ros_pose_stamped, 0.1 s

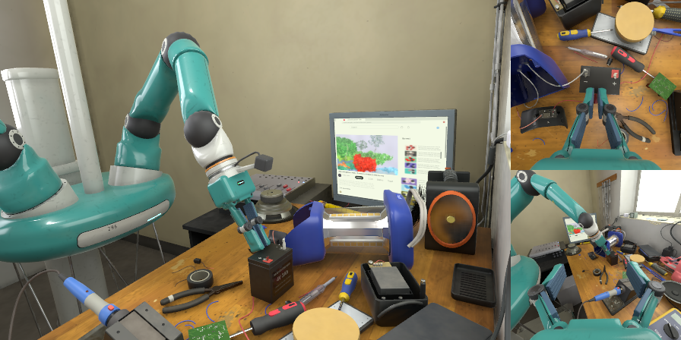R 419 -331 1024, 42 90 -7, 90 -43 -6, 96. L 627 -20 838, 47 -3 -88, -5 -100 0, 6. Camera 954 -471 1101, -56 80 -23, 83 56 -9
right_pose: {position: {x: 0.4192, y: -0.3307, z: 1.0237}, orientation: {x: -0.628, y: -0.374, z: -0.564, w: 0.384}}
right_gripper: {position: 0.0960}
left_pose: {position: {x: 0.6266, y: -0.0198, z: 0.8378}, orientation: {x: 0.970, y: -0.026, z: 0.242, w: 0.009}}
left_gripper: {position: 0.0062}

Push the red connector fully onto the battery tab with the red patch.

right_pose: {position: {x: 0.4196, y: -0.3307, z: 1.0237}, orientation: {x: -0.628, y: -0.374, z: -0.564, w: 0.384}}
left_pose: {position: {x: 0.6261, y: -0.0198, z: 0.8468}, orientation: {x: 0.961, y: -0.029, z: 0.275, w: -0.004}}
left_gripper: {position: 0.0069}
